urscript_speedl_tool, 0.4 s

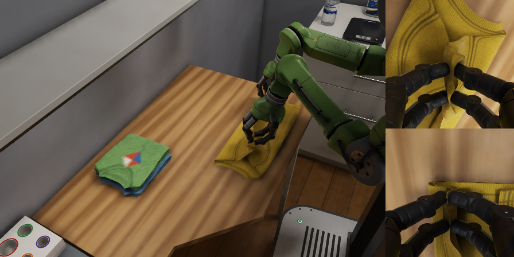R 243 764 994, -20 97 12, 84 23 -49, 0, tips 18 -9 145, 18 6 143, -18 7 144, -18 -8 144. L 157 737 750, -31 95 0, -95 -31 7, 0, tips 18 9 144, 18 -7 143, -18 -7 144, -18 8 144. Base. Camera 802, -3 68 73, 100 4 0

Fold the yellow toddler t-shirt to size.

speedl(in_tool([0.000, 0.014, 0.008, 0.03, -0.01, 0.00]), a=5) # right
rq_move(255) # right
set_thumb([0.000, 0.000, 0.000]) # right
set_index([0.000, 0.000, 0.000]) # right
set_middle([0.000, 0.000, 0.000]) # right
set_ring([0.000, 0.000, 0.000]) # right
speedl(in_tool([0.010, -0.032, 0.020, -0.05, 0.03, -0.17]), a=5) # left
rq_move(255) # left
set_thumb([0.000, 0.000, 0.000]) # left
set_index([0.000, 0.000, 0.000]) # left
set_middle([0.000, 0.000, 0.000]) # left
set_ring([0.000, 0.000, 0.000]) # left
set_base([0.000, 0.000, 0.000])
